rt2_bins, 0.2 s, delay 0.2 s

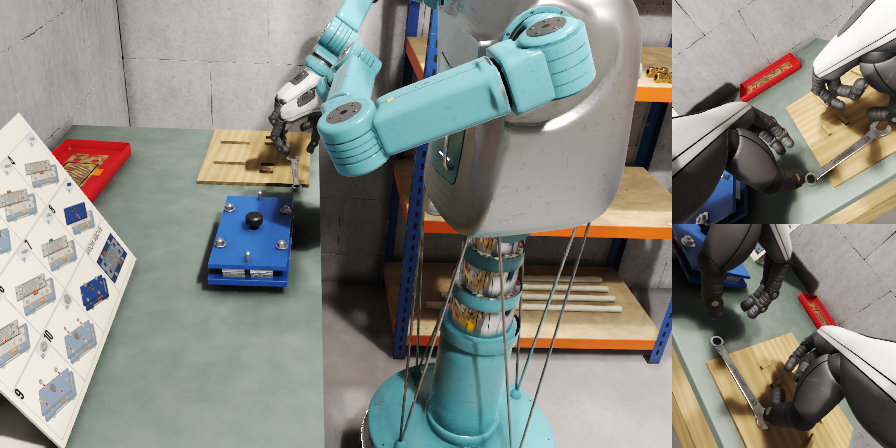R 402 -237 91, 0 1 -100, 94 34 0, 15, tips 17 26 107, 17 69 108, 6 43 74. L 398 -126 105, -1 -21 -98, -100 5 0, 32, tips 15 -23 124, 24 -70 126, 7 -70 125. Base. Camera 475 1141 635, -11 -87 -49, -99 10 5

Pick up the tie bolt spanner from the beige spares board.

0 130 130 103 128 128 130 214 128 128 128 128 128 128 128 128 128 129 129 103 128 128 129 182 128 130 128 128 128 128 128 128 128 128 128 128
